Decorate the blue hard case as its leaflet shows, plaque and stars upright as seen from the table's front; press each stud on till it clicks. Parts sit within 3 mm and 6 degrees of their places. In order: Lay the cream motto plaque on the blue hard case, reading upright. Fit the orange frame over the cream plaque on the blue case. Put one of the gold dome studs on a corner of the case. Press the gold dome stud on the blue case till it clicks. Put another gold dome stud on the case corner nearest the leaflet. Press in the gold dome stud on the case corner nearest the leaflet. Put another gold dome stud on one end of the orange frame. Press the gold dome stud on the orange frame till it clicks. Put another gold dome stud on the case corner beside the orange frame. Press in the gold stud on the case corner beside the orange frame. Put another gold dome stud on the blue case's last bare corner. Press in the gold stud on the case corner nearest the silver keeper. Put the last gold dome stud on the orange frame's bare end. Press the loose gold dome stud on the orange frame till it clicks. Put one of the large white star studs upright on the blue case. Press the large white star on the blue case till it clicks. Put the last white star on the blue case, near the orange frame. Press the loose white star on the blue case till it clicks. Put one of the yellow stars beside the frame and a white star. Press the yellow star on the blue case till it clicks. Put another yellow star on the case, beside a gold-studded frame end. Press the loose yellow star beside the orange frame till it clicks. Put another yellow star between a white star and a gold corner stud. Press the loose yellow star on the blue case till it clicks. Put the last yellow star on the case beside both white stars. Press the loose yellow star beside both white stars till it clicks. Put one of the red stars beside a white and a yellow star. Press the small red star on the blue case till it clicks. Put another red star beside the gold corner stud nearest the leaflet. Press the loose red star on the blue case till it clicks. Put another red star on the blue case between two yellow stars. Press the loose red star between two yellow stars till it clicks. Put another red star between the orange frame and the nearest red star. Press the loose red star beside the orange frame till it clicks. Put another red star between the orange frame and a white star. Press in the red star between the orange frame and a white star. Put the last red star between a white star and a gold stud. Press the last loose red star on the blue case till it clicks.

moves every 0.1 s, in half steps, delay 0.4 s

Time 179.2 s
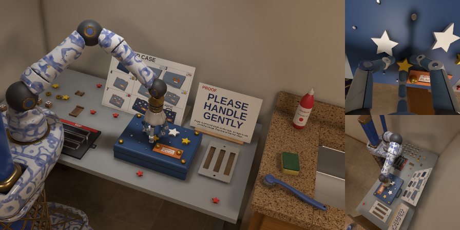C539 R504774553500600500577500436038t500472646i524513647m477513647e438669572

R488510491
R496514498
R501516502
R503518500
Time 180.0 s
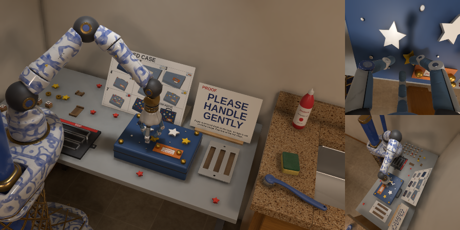C539 R500773550501600500577499436037t500473646i522512645m477513647e436665571

Ri505505504
R497516500i506505505
R497516500i506506505
R497518500i507507506
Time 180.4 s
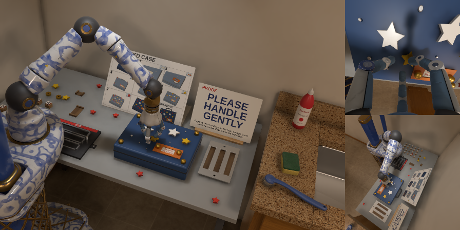C539 R501773550501600500577499436035t500473646i521511644m477513647e436665571

hold
Ri508508506
Ri509508507
Ri510509507
R497504502t500496500i515512506m496502500
R492478509499498506500i517513506
R475464524498492504500i517512505
R447468543498486501500i503501499
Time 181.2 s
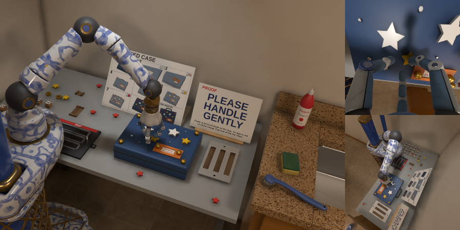C539 R501773550502600501577499436035t500473646i520511644m477513647e436665571

R420480563498478501500i494494497
R404494578500468503500i492493496e421462522
R394502585501462502500i494495497
R392506587500460500500
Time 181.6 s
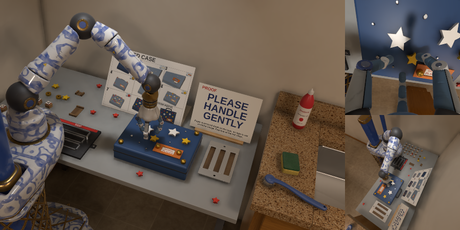C539 R496768554501600500579500439053t500469646i536523651m473515647e432662572

R393510584498456501500
R393514584500454503500
R392514587501454502500
R393516584501452502500
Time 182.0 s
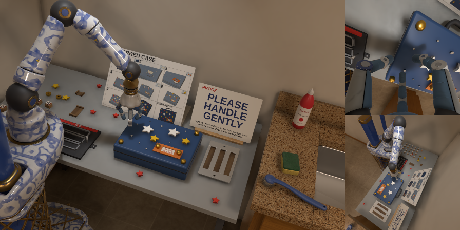C539 R475767571501600500592499461047t500469646i528516647m473515647e415653575

R393518584500452503500
R394518585500452503500
R393518584501454502500e446508521
R394520582501454502500
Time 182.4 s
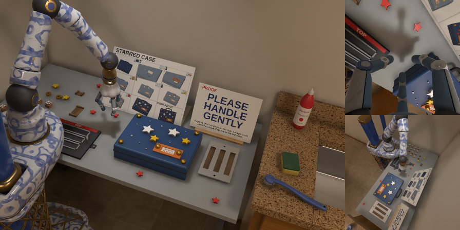C539 R451770590501600500600499495046t500469646i527516646m473515647e400647576

R394522583501456502500
R396526581501458502500
R396528581501460502500
R401532578503466500500
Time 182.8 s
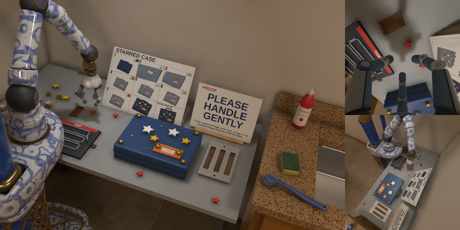C539 R427775609500600499595500531046t500469646i527516646m473515647e388648580

R414536568503474500500
R433538554501480502500
R455538537501488502500
R479536518
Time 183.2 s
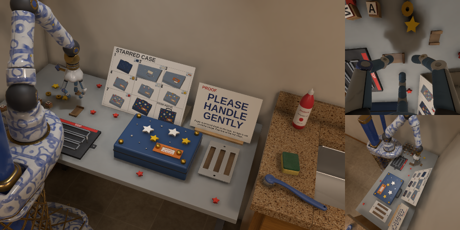C539 R404781627500600499580500560046t500469646i527516646m473515647e376653586

R495528506
R501512502501500502500
hold
hold
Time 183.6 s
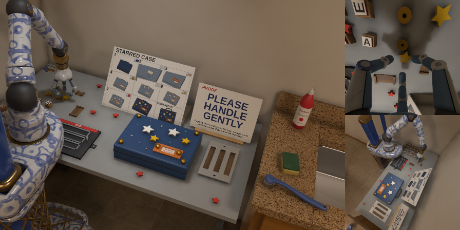C539 R391789638501600499572500570046t500469646i527516646m473515647e369661593

hold
R498510501t500505500i496498500m505498500
R497520500
R500520500t500505500m505497500
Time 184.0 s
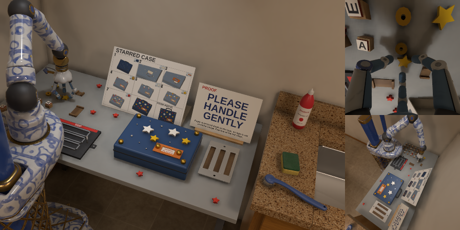C539 R391792638500600500572500570046t500469646i527516646m473515647e370664595

R500516500t500505500i496498500m505497500
Rt500505500i496498500m505497500
Rt500505500i496498500m505497500
Rt500505500i496498500m505497500
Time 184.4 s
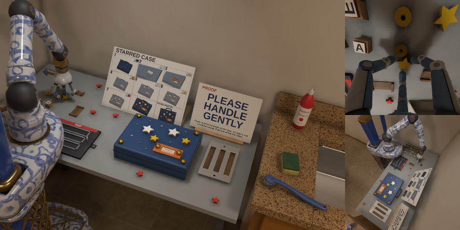C539 R391794638500600500572500570039t500473646i524514646m477514647e370665596

Rt500505500i496498500m505497500
Rt500501500i499499500m502498499
Rt500503498i496497498m505497497
R502498499500502500500
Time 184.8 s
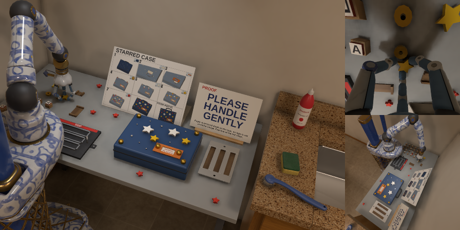C539 R391796639500600500572500570028t500479647i520512646m482511647e370667597

R505480496
R514458492502504499500
R535450471500512500500
R560450447500522500500m503499499
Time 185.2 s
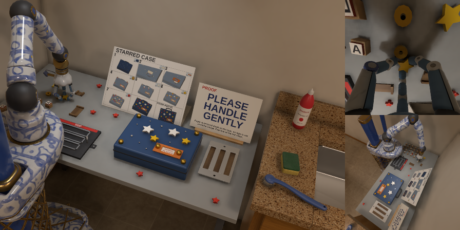C539 R391796638500600500572500569026t500480647i520511647m483510647e370666597

R581454428500530500500i495497498e531454461
R591458418497536500500m501501500
R594464416497542500500
R596468412499544498500i497498499
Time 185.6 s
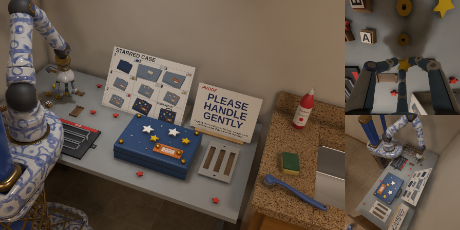C539 R396787634500600500577500564023t500481646i519511646m485508645e371661593

R598470411499548498500t500502500m502500500
R596472412498548501500
R596474412498548501500
R599474412499550498500t500503499i496497498m503499499
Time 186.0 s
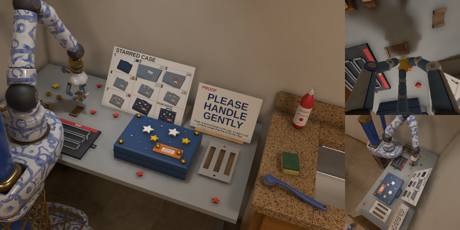C539 R416778616500600501592500539021t500481646i518510646m485508646e380651584

R598476411497550500500
R598480411497548500500
R599482412499544498500
R598484414499540498500e550516500
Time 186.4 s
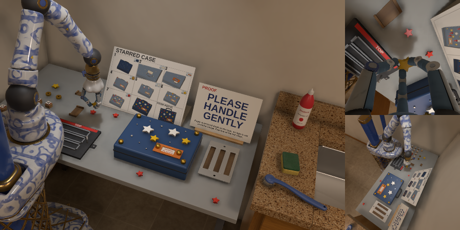C539 R437772596500600501600500503021t500482646i518510646m486508646e391645576

R595488413497538500500
R588496421497532500500
R574508432499524498500t500502499i497497499m501499499
R556518448500516497500
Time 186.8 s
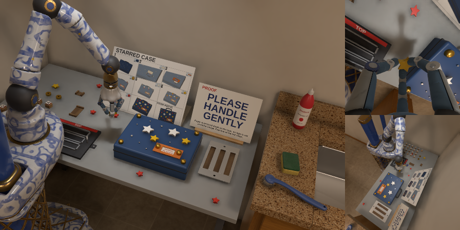C539 R458768576500600501595501468020t500482646i517510645m486508646e402645572

R533524470499508498500
R514528489
R503518498
Rm502501500
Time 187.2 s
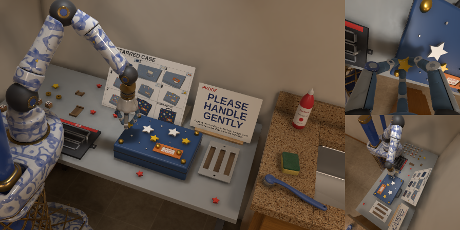C539 R476768559499600501586501448020t500482646i518510646m486508646e415651572

R498500501
hold
hold
hold
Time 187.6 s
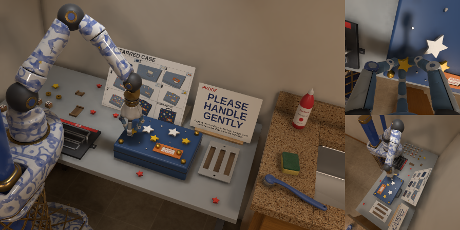C539 R479772557500600500584500446021t500482646i518511646m485507646e422655573

R501500494506494498500
R502504489509490496500
R500504490508494497500
R500504497
R500506500
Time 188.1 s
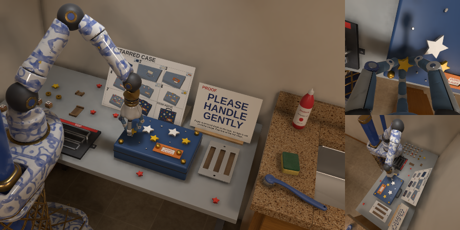C539 R479773557500600500584500446022t500482646i519511647m485508646e422655573

R500506500
R500506500
R500508500
hold
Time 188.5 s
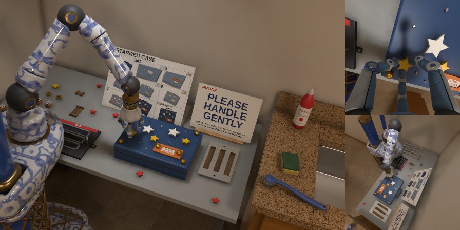C539 R479773555502600505587501450022t500482646i519511647m485508646e423653569

hold
hold
Rt500501500i498498499m501501500
Rt500499500i499500500m500499500
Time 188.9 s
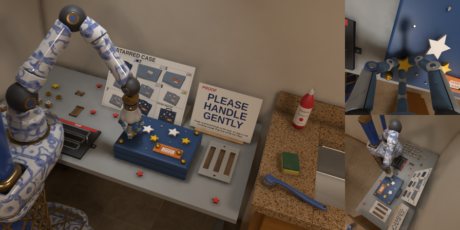C539 R479775555502600505587501450022t500482646i519511647m485508646e424654569

Ri501500500m499501500
Rt500498500i501501500m498501500
Rt500498500i502501500m498502500
Rt500497500i503501500m497502500
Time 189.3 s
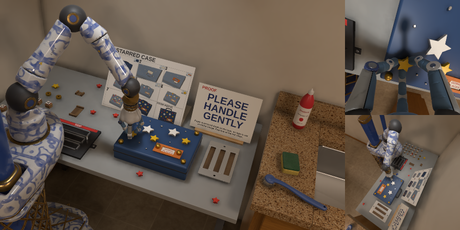C539 R479775555502600505587501450022t500482646i519511647m485508646e424654569

Rt500494500i505502500m493505500
Ri503501499
Ri500500499
Ri499500500
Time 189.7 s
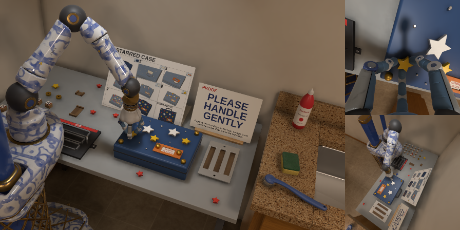C539 R479775555502600505587501450026t500480646i521513647m484508646e424654569

Rt500499500
hold
R500492500
R500478500
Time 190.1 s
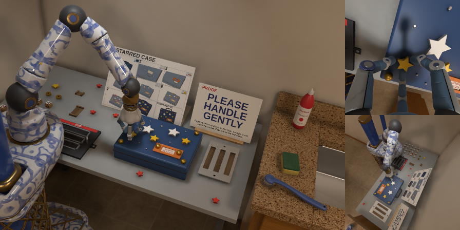C539 R479775555502600505587501450037t500474646i524514646m478513646e424654569

R495474496
R484482489
R480494487
R484506489
R490514493
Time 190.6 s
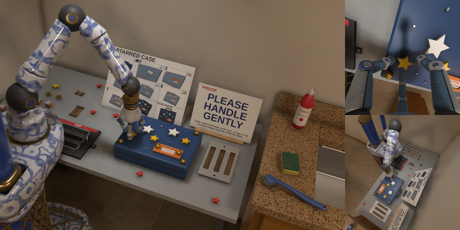C539 R479773555502600505587501450038t500473646i524514647m477513646e423653568

R498516497
R503516500
R502518503
R501518502
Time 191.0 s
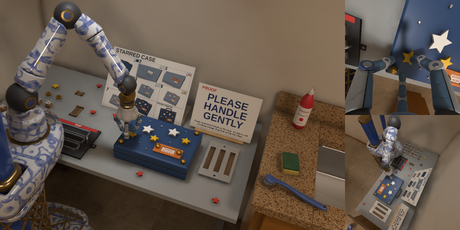C539 R476772553502600505587501450038t500473646i524514647m477513646e421650566

Ri503502503
Ri504503504
hold
Ri505504505
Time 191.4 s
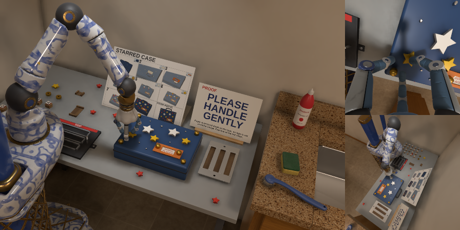C539 R476774553503600505587500450036t500473646i521512644m477513646e423651567

R495500504t500496500i510507505m496502500
R494476509i512507505
R482464526i513507504
R456468548497502502500i502501500
R433482571497504502500i497498498
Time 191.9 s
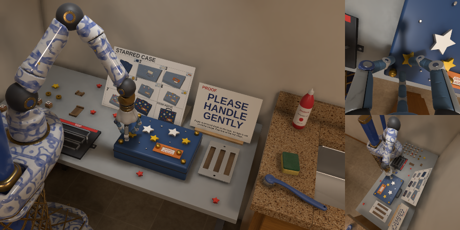C539 R476774553504600506587500450036t500473646i521512644m477513646e423651566

R418492587498506501500i495497498e424482525
R410500593498508501500e422488526
R407506596500508503500e425494524
R408508594500508503500e430498523
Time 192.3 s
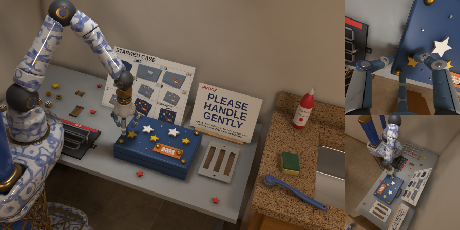C539 R471768559502600505586501450050t500469646i532519649m473515646e414647567

R407508596500508503500e430502523
R407512596500510500500
R408514594500510500500
R408514594500510503500
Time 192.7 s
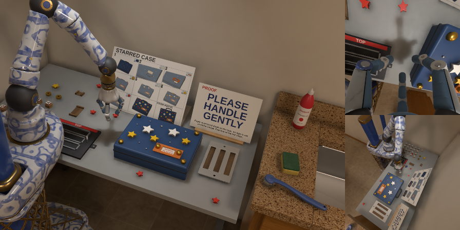C539 R452768579502600503583500445047t500469646i527516647m473515646e397645573

R408514594500510503500
R407516596501510502500
R408518594501508502500
R408518594500508503500
